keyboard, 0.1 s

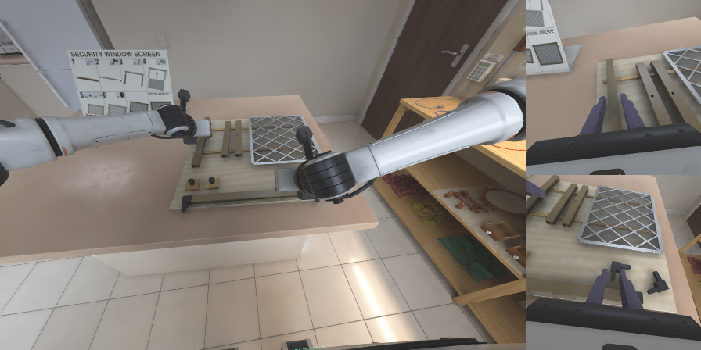R 85 381 359, -6 74 67, 100 0 9, 28. L -237 374 591, -7 64 76, 100 0 9, 36. Base. Head -5 45. Camera 1314, 0 71 71, 100 0 0

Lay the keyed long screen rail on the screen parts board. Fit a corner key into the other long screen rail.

R> f1 w1 L> f1 w1
